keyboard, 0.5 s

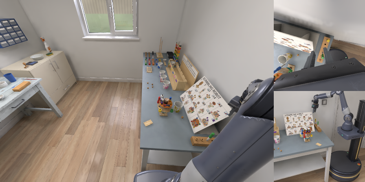R 560 496 360, 16 98 8, 49 -1 -87, 30. Base. Camera 1528, 0 65 76, 100 0 0

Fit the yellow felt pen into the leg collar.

> d34 f78 s34 e2 l1
